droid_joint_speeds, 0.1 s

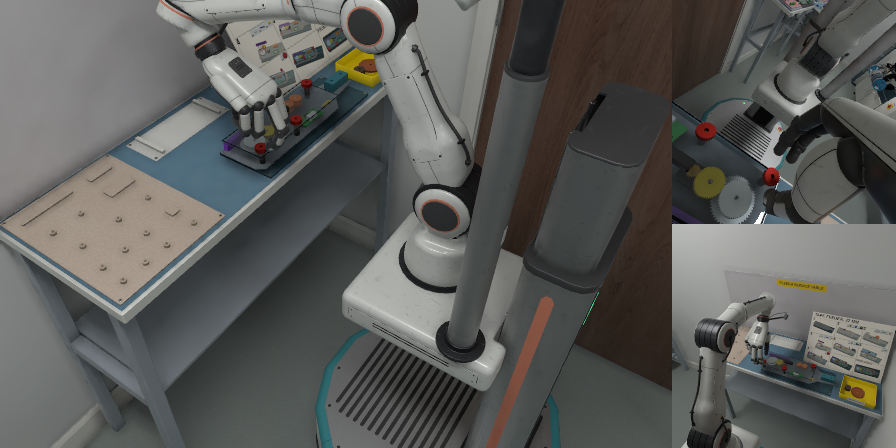R joints -5 21 85 -54 142 127, 496 29 92, 0 0 -100, -100 -4 0, 50, tips 21 31 176, 34 102 178, 8 102 178, -14 58 92, -31 56 82. Torso joints 384. Base. Camera -232 810 872, 40 -59 -70, -83 -56 0

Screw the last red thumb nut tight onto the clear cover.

[-0.13, -0.12, 0.05, -0.37, 0.16, -0.53, 0.63, 0.000, 0.000, 0.000, 0.000, 0.000, 0.000, 0.000, 0.000, 0.000, 0.000, -0.011, 0.009, 0.000, 0.000, 0.000, 0.000, 0.000, 0.000, 0.00]
